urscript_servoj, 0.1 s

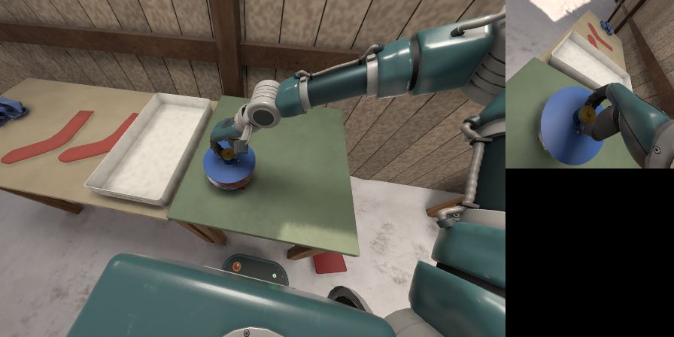R joints 114 15 -119 111 100 -25 8, 410 151 963, 1 1 -100, 13 99 1, 31, tips 15 25 124, 24 70 125, 6 71 125, -10 43 56, -22 42 51. Torso joints 676. Base. Camera 120 12 1383, 51 11 -85, 20 -98 0
servoj([1.9930, 0.2658, -2.0818, 1.9410, 1.7448, -0.4285, 0.1332])
rq_move(173)
set_thumb([0.015, 0.025, 0.124])
set_index([0.024, 0.070, 0.125])
set_middle([0.006, 0.071, 0.125])
set_ring([-0.010, 0.043, 0.056])
set_little([-0.022, 0.042, 0.051])
set_torso([0.676])
set_base([0.000, 0.000, 0.0000])

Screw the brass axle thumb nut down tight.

servoj([2.0554, 0.2308, -2.1238, 2.0011, 1.4025, -0.4302, 0.6942])
rq_move(214)
set_thumb([0.017, 0.047, 0.117])
set_index([0.023, 0.059, 0.123])
set_middle([0.006, 0.059, 0.122])
set_little([-0.021, 0.042, 0.051])
set_base([0.000, 0.000, 0.0004])
